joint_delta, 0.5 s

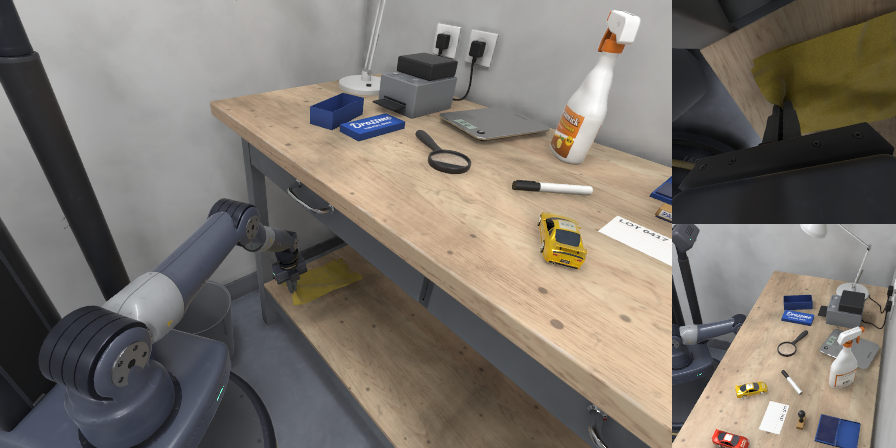R joints -85 95 34 -4 47 -49, 124 620 272, 6 6 -100, 68 73 8, 3. Torso joints 180. Camera 466 -232 1224, -18 79 -59, 97 25 4

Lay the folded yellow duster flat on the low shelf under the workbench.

R506525454541555465498
